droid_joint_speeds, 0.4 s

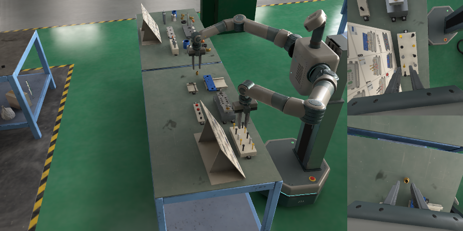R joints 103 47 -119 64 -73 77 -81, 713 -495 72, 0 0 -100, -100 -6 0, 38. L joints 109 58 -103 107 -79 91 -37, 567 356 170, -1 0 -100, -100 -9 1, 28. Torso joints 682. Base. Camera 1010 1671 1360, -3 -78 -63, -100 8 -5

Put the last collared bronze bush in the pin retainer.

[-0.03, -0.01, 0.00, -0.03, 0.01, 0.00, -0.02, 0.70, 0.00, -0.01, -0.02, 0.00, -0.02, -0.03, -0.02, 0.78, 0.000, 0.000, 0.000, 0.000]
